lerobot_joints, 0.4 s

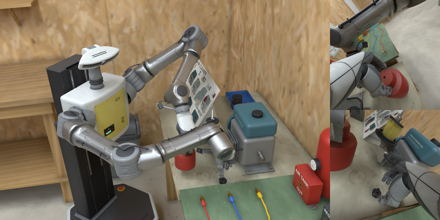R joints 86 34 -67 75 115 -68 -46, 696 13 70, 0 0 -100, -15 99 0, 43, tips 14 21 134, 26 80 135, 7 80 135, -11 44 72. L joints 122 54 -108 132 66 -40 79, 530 -16 155, 0 0 -100, -76 65 0, 46, tips 13 -18 134, 26 -80 135, 6 -80 135, -11 -45 63. Torso joints 534. Base. Camera 1143 -1070 1045, -48 72 -50, 85 53 -5
{"right_j1.pos": 85.8, "right_j2.pos": 34.5, "right_j3.pos": -66.7, "right_j4.pos": 74.6, "right_j5.pos": 114.9, "right_j6.pos": -68.3, "right_j7.pos": -45.7, "right_grip.pos": 42, "right_thumb_x.pos": 13.7, "right_thumb_y.pos": 20.8, "right_thumb_z.pos": 133.9, "right_index_x.pos": 25.5, "right_index_y.pos": 80.5, "right_index_z.pos": 135.2, "right_middle_x.pos": 6.8, "right_middle_y.pos": 80.2, "right_middle_z.pos": 135.1, "right_ring_x.pos": -10.7, "right_ring_y.pos": 43.6, "right_ring_z.pos": 71.8, "left_j1.pos": 121.9, "left_j2.pos": 53.5, "left_j3.pos": -108.4, "left_j4.pos": 132.2, "left_j5.pos": 66.0, "left_j6.pos": -39.7, "left_j7.pos": 79.0, "left_grip.pos": 44, "left_thumb_x.pos": 13.2, "left_thumb_y.pos": -18.1, "left_thumb_z.pos": 134.0, "left_index_x.pos": 25.8, "left_index_y.pos": -80.0, "left_index_z.pos": 135.4, "left_middle_x.pos": 6.5, "left_middle_y.pos": -80.0, "left_middle_z.pos": 135.1, "left_ring_x.pos": -10.8, "left_ring_y.pos": -44.5, "left_ring_z.pos": 62.6, "t1.pos": 534.0, "forward.pos": 0.0, "left.pos": 0.0, "turn_left.pos": 0.0}

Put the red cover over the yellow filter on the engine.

{"right_j1.pos": 85.7, "right_j2.pos": 34.5, "right_j3.pos": -66.7, "right_j4.pos": 74.5, "right_j5.pos": 114.9, "right_j6.pos": -68.3, "right_j7.pos": -45.7, "right_grip.pos": 42, "right_thumb_x.pos": 13.5, "right_thumb_y.pos": 20.5, "right_thumb_z.pos": 134.0, "right_index_x.pos": 25.8, "right_index_y.pos": 79.9, "right_index_z.pos": 135.4, "right_middle_x.pos": 6.8, "right_middle_y.pos": 80.3, "right_middle_z.pos": 135.1, "right_ring_x.pos": -10.7, "right_ring_y.pos": 43.4, "right_ring_z.pos": 72.2, "left_j1.pos": 133.9, "left_j2.pos": 56.2, "left_j3.pos": -104.4, "left_j4.pos": 126.4, "left_j5.pos": 93.4, "left_j6.pos": -41.3, "left_j7.pos": 61.1, "left_grip.pos": 30, "left_thumb_x.pos": 14.4, "left_thumb_y.pos": -35.9, "left_thumb_z.pos": 131.4, "left_index_x.pos": 24.8, "left_index_y.pos": -70.5, "left_index_z.pos": 133.7, "left_middle_x.pos": 6.2, "left_middle_y.pos": -70.4, "left_middle_z.pos": 132.3, "left_ring_x.pos": -10.9, "left_ring_y.pos": -47.0, "left_ring_z.pos": 60.4, "t1.pos": 534.5, "forward.pos": 0.0, "left.pos": 0.1, "turn_left.pos": 0.0}
